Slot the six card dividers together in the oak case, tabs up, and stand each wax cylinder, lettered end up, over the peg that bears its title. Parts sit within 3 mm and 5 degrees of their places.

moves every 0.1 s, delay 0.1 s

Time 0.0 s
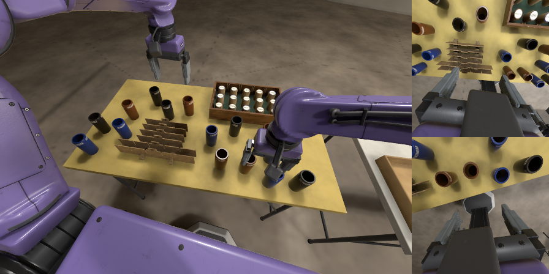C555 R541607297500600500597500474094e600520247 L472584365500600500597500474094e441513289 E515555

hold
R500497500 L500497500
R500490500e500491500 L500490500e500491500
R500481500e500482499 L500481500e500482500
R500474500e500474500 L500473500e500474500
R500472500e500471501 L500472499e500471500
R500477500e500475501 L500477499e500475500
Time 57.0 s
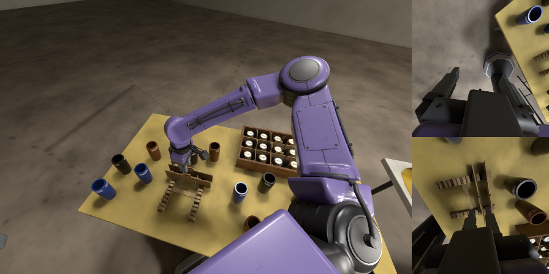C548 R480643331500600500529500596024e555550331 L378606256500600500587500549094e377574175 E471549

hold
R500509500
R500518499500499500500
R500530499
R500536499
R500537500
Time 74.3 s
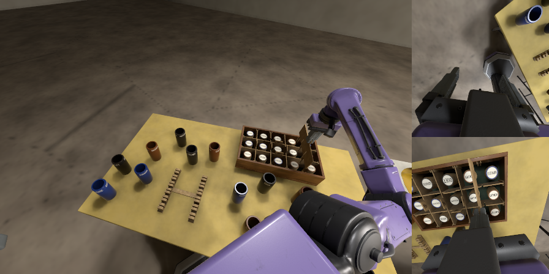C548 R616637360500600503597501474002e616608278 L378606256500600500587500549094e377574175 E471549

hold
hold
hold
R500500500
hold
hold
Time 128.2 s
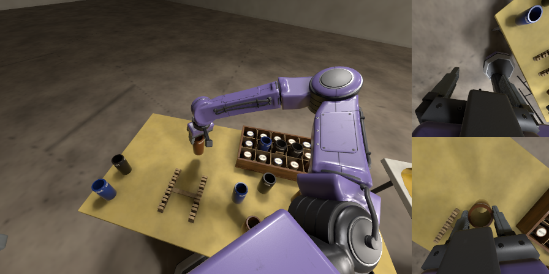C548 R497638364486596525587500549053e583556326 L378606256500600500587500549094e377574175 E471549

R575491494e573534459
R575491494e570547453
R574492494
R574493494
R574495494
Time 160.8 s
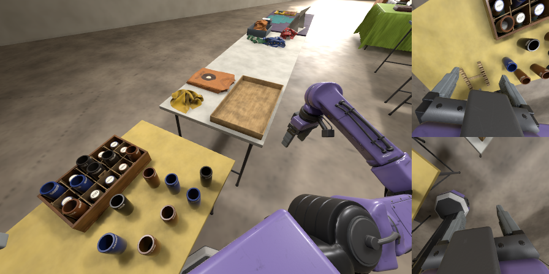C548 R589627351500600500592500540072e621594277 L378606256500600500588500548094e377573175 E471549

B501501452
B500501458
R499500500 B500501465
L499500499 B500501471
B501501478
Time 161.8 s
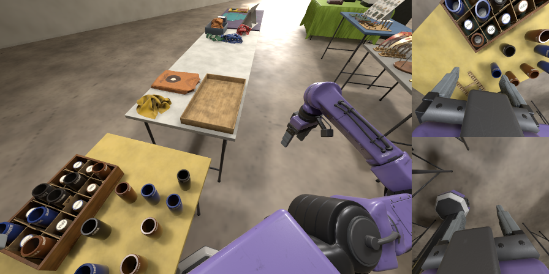C548 R588627351500600500592500540072e621594277 L378606256500600500588500548094e377574175 E471549

hold
B500500500
E512500
E537500
E572500
E605500
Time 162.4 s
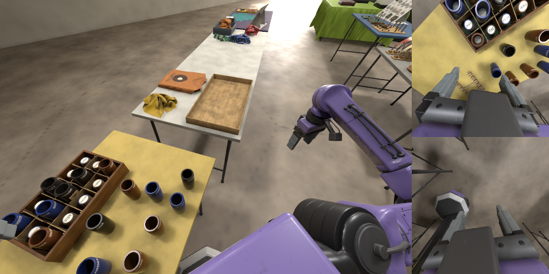C548 R602627340500600500596500529072e626594263 L382606270500600500593500538094e372574190 E478549

E626500
E630500
E617500
E587500
hold
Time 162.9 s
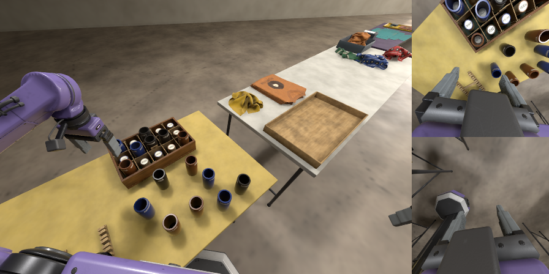C548 R647627261500600500595500468072e622594184 L427606331500600500597500478094e372574272 E513549

hold
hold
hold
hold
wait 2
L505493500501503500478
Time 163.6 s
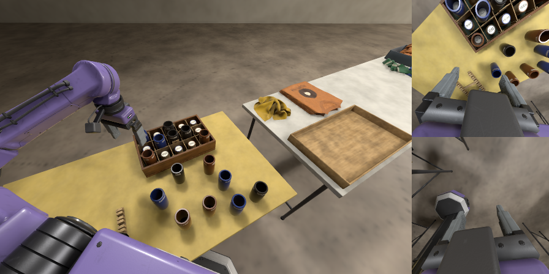C548 R649627249500600500592500460072e618594175 L435606336500600500595500470094e376574282 E518549

L512487500501506500500
L525491500503513499500e506476508
L536500499504519498500e508477511
L543511497504523497500e510482514
L545516496505526497500e510485514
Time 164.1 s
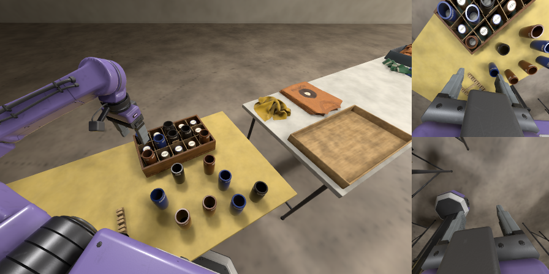C548 R649627249500600500592500460072e618594175 L444604336501600503589501455072e378566285 E518549

L543519495505527496500
L541519493505527496500
L539519492504527495500
L538519491504527495500
L537519490504528494500
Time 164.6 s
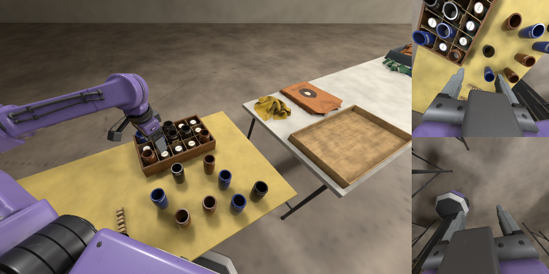C548 R649626249500600500592500461072e618594175 L460611334507600507568500427072e382561290 E518549

L535520488504528494500
L534519487503527494500
L533519486503527494500
L532519485503527494500
L531519484502527494500
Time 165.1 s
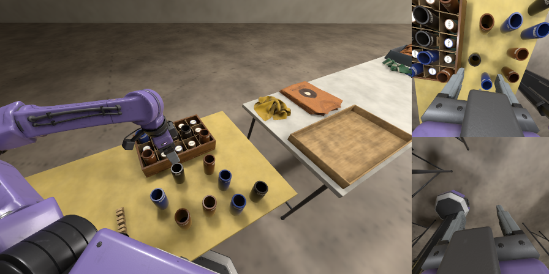C548 R649626249500600500592500460072e618593175 L473619329516598507538500408072e386559294 E518549

L531519483502527494500
L530519481501527493500
L529519480501527493500
L529519479500527493500
L528520477500527493500
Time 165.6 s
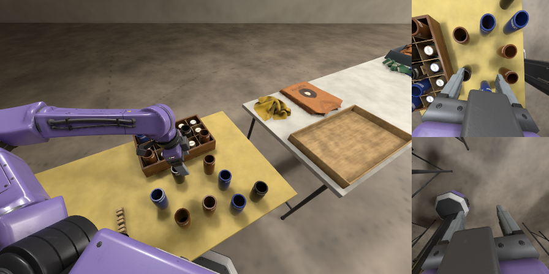C548 R649626249500600500592500461072e618593175 L484626322525597501504500400072e391558300 E518549

L528520476500527494500
L527521474499527494500
L526522473499527494500
L526523471498527494500e520510521
L526524470498527493500e522512521
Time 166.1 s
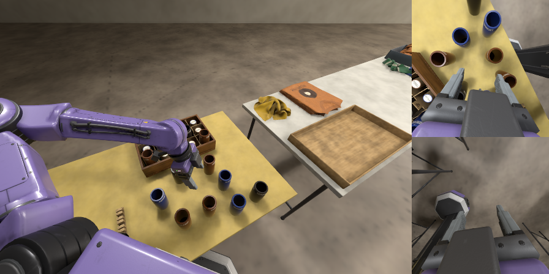C548 R649626249500600500592500460072e618593175 L495634312530595490469500405072e398559307 E518549

L525526468497527494500e525514523
L524528468497526494500
L520528471497523495500
L515526477498519496500
L509518485498513497500
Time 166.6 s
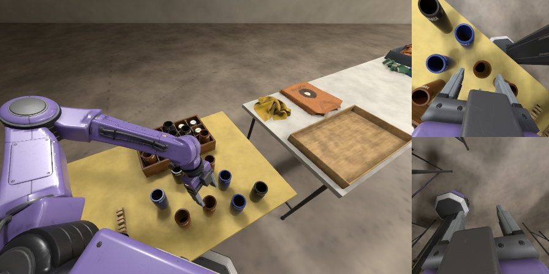C548 R649627249500600500592500460072e618594175 L503645301531592476440500420072e407564315 E518549

L505510492499507498500
hold
hold
hold
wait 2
L500507499
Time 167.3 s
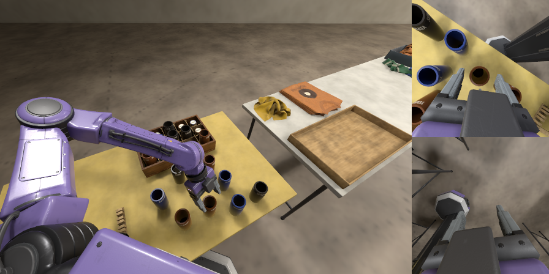C548 R649627249500600500592500460072e618594175 L505647299531591473435500424072e409566317 E518549

L500514499
L500520499
L500521499
L500520500
L499517500
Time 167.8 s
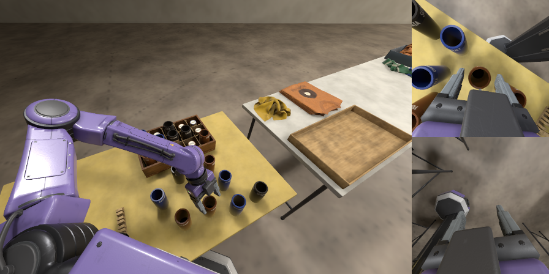C548 R649627249500600500592500460072e618594175 L505653299531591473435500424072e411568318 E518549

L499512500
hold
hold
hold
hold
L500500500500499500477
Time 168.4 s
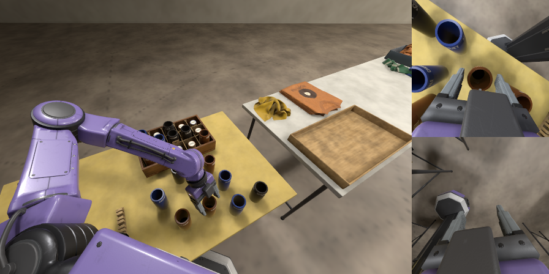C548 R649627249500600500592500460072e618594175 L505656299531591473435500424072e412570318 E518549

hold
hold
hold
L500497500
L500486500500500500493e496496497
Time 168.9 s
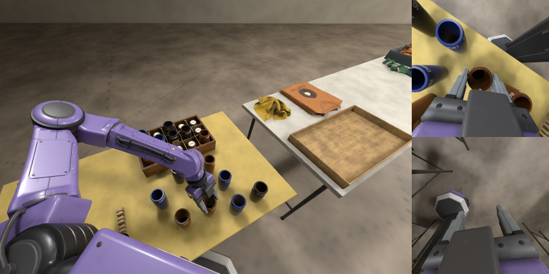C548 R649627249500600500592500460072e618594175 L505656299531591474435500424054e412570318 E518549

L500472502500498500500e492490494
L500457508500492500500e485482489
L499447515500484500500e480476484
L498446525500478500500e478477482
L497450533500475500500e479480482
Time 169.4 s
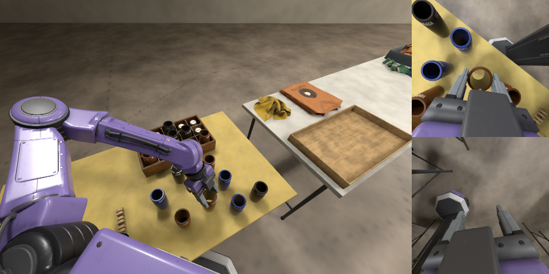C548 R649627249500600500592500461072e618594175 L504641303534591478446500416054e406563314 E518549

L496459541500473500500e482485484
L496467546500473500500e486488487
L495474549500472500500e489491489
L494479550500473500500
L494484551500472500500
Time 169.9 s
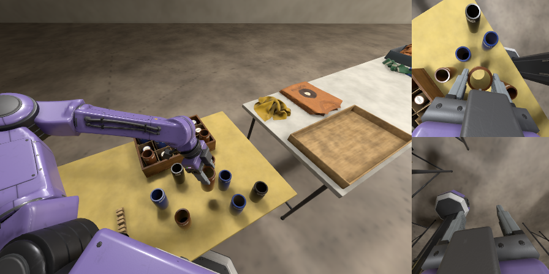C548 R649627249500600500592500460072e618594175 L503629319540591491478500402054e401558309 E518549

L493487551500473500500
L493491550500473500500
L493493550501473500500
L493494550501472500500e506495502
L493495550501472500500
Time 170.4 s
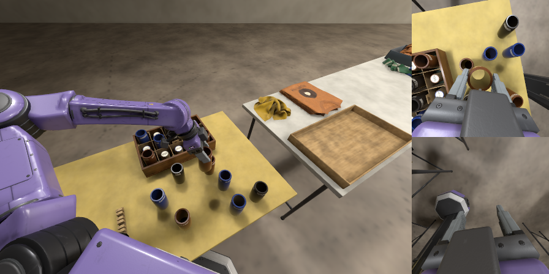C548 R649627249500600500592500461072e618594175 L500625339540591506514500401054e401555308 E518549

L493495549500472500500
L492496549500473500500
L492496550500473500500
L492495550501473500500
L492495551501472500500e517492507
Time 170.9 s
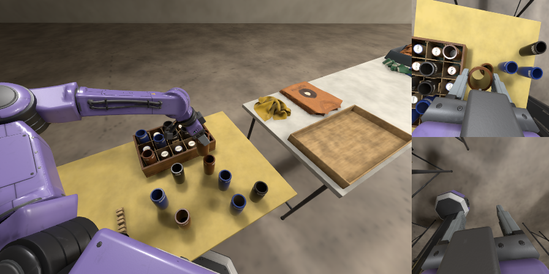C548 R649627249500600500592500460072e618594175 L498623357536591519548499413054e405552310 E518549

L491495551501472500500e519493508
L491495552501472500500e521494509
L490496553501473500500
L490496554501473500500
L490497556501473500500
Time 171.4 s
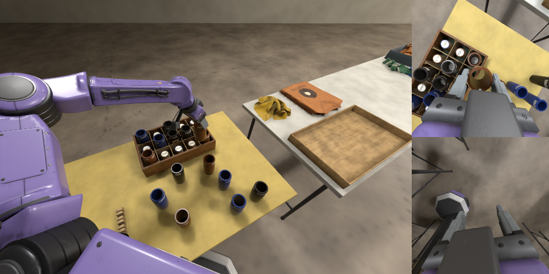C548 R649626249500600500592500461072e618594175 L495622375527591530574500433054e412550313 E518549

L490498558501473500500
L490501559500473500500e536505515
L491505553501476500500
L492509543501481500500
L495508528501488500500
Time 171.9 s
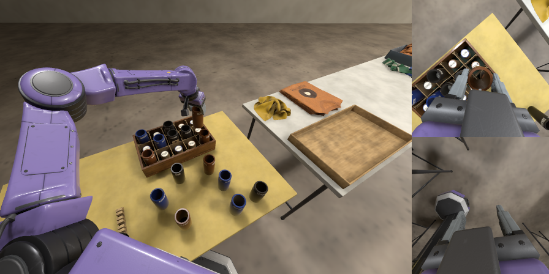C548 R649627249500600500592500461072e618594174 L490623398514591538593500464054e426551318 E518549

hold
hold
hold
hold
hold
hold
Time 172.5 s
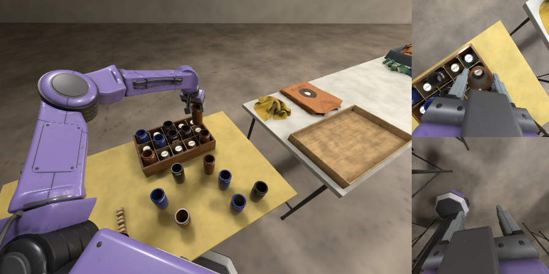C548 R649627249500600500592500460072e618594175 L490624402513591539595500469054e429552320 E518549

L500512500
L500524500
L500538500
L500546500e505520508
L500548500
L500547499500499500500
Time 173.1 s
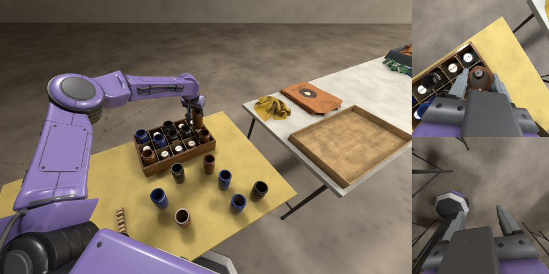C548 R649627249500600500592500461072e618594175 L490635402512591539595500469054e431557322 E518549

L500543499
L500539499
L500532499500500500500
L500524499
L500515499
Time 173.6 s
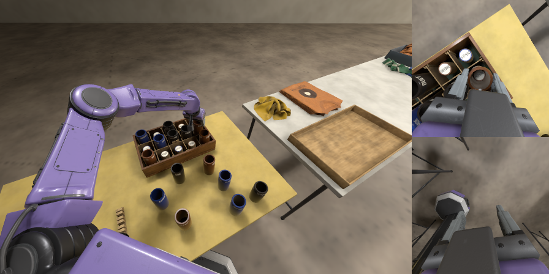C548 R649627249500600500592500460072e618594175 L490650402512591539595500470054e433563324 E518549

hold
hold
hold
hold
L500501500499500500518
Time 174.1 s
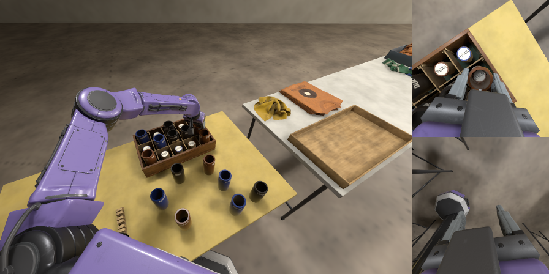C548 R649627249500600500592500460072e618594175 L490653402512591539595500470054e434564324 E518549

hold
hold
hold
L500498500
L500488500
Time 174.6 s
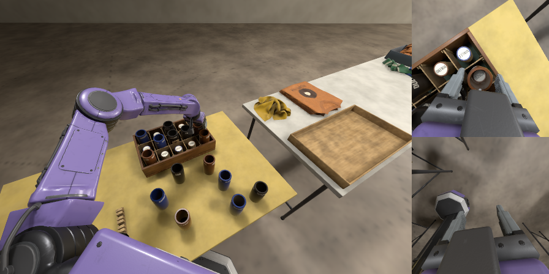C548 R649627249500600500592500460072e618594175 L490653402512592538595500470072e434565324 E518549

L500476498e493489497
L505466488e490479494
L511463473499500501500e489472491
L519469457498500501500e492468490
L523480444497500501500
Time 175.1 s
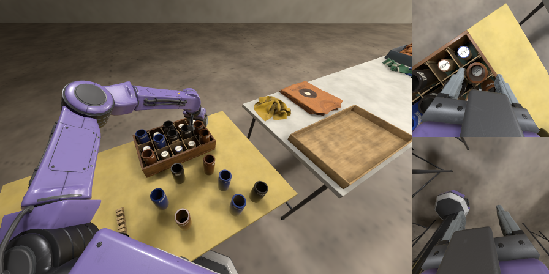C548 R649627249500600500592500461072e618594175 L493643396512592538595500470072e431557322 E518549

L526491436496500502500
L528497432496500502500
L529501430496500502500e511475491
L528503429495500502500
L528504429495500501500
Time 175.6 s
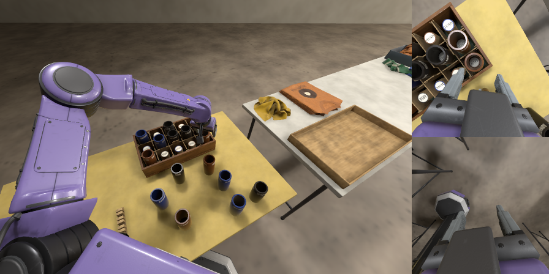C548 R649627249500600500592500460072e618594175 L502640374511593535595500470072e433548319 E518549

L528504430495501501500
L528506430495501501500e526483492
L528507430e529485492
L528509431496500501500e532488492
L527511433496500501500e535490492
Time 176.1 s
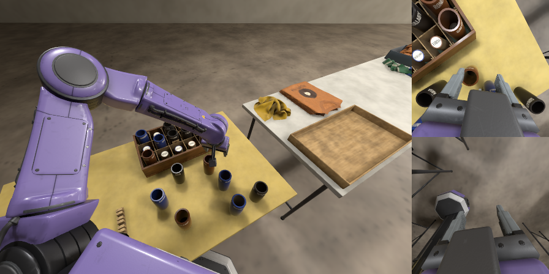C548 R649627249500600500592500461072e618594175 L514642345509595529595500469072e443539315 E518549

L522514443e533495494
L517515456497500501500
L510512473
hold
L502503495
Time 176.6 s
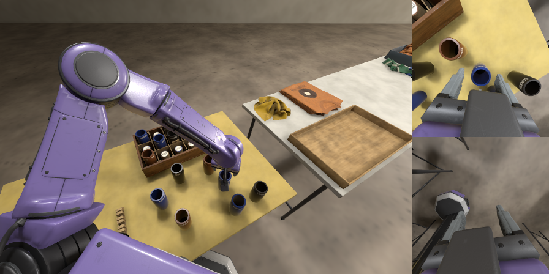C548 R649627249500600500592500461072e618594175 L520647329508596526595500469072e453538313 E518549

hold
hold
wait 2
L501506499
L501513498
L501519498
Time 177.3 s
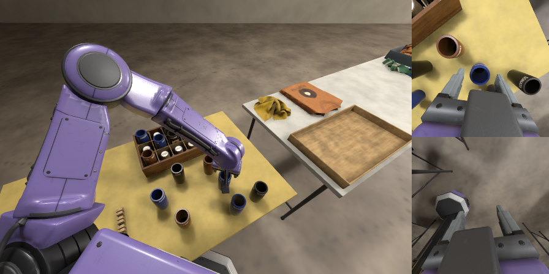C548 R649627249500600500592500460072e618594175 L521648328508596526595500469072e455539313 E518549

L500521498
L500520499
L500517500
L500512500e505507503
Le501505503
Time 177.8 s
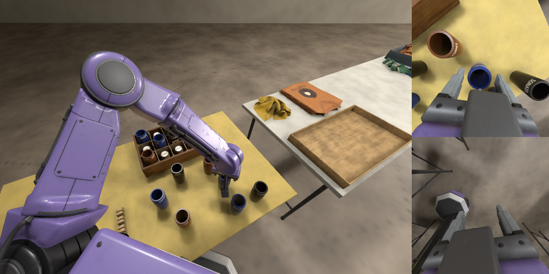C548 R649627249500600500592500460072e618594175 L521655328508596526595500469072e459542314 E518549

hold
hold
hold
L500500499501500500477
hold
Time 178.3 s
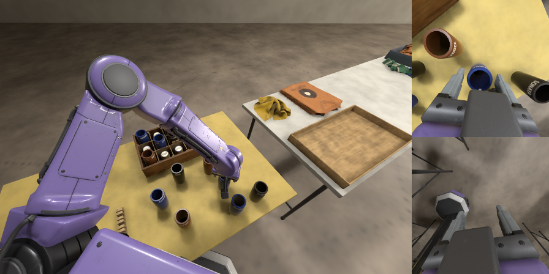C548 R649627249500600500592500460072e618594175 L521657328508596526595500469072e459543315 E518549

hold
hold
L499498500
L499488500500500500493
L499474501
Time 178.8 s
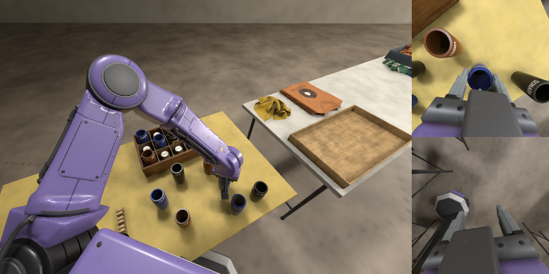C548 R649627249500600500592500460072e618594175 L521656327508596526595500469054e459542314 E518549

L496455502e474478491
L491441503e463473488
L482434507e451472486
L472434511e443475484
L460441517
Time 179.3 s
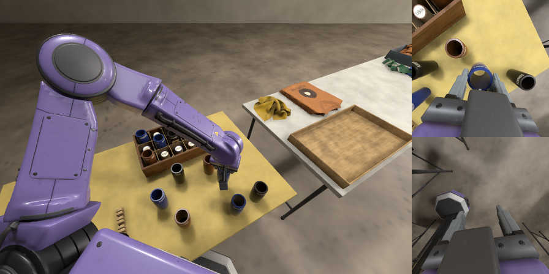C548 R649627249500600500592500461072e618594175 L517636330508596527595500469054e445533310 E518549

L451449521
L442461525499500500500e428498483
L436471527e427508483
L432482529e428516483
L430489529e432522481
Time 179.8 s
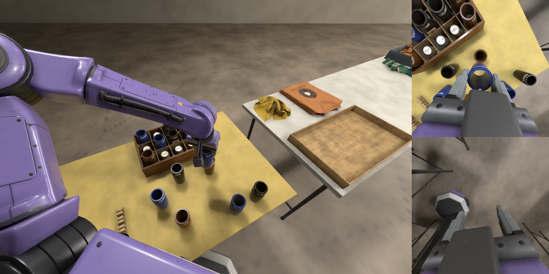C548 R649627249500600500592500460072e618594175 L498621338509596526595500469054e423530305 E518549

L429494530e435528479
L429497530e439532477
L429498530e444536476
L429499530e448539475
L429499530e453543475
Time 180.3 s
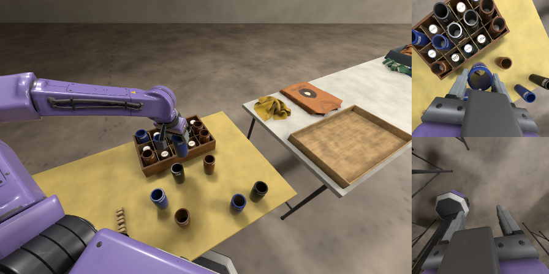C548 R649627249500600500592500461072e618594175 L472618349509596526595499469054e398541297 E518549

L429500530e456555477
L428501531e462561479
L428503531500500501500e469563481
L428506530e476556481
L430510529e484545485
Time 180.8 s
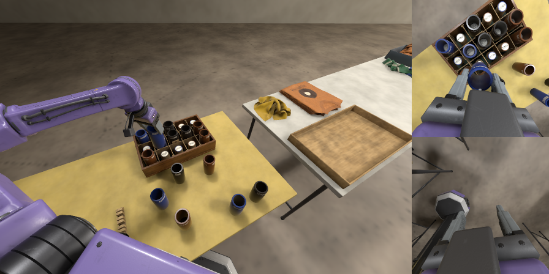C548 R649627249500600500592500461072e618594175 L443618362510596526595499468054e380565287 E518549

L441515524
L454518518
L472515511
L485510506
hold
